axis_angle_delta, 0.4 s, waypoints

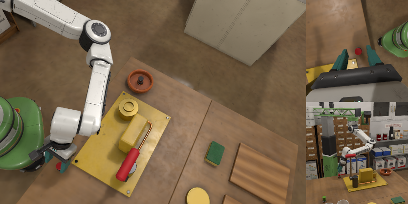R 430 -504 85, -32 -28 -90, -66 75 0, 56. Camera 571 -714 897, 30 40 -87, 94 -30 18

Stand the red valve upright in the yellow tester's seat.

position: 0.0 0.1 -1.3; gripper: 5.2
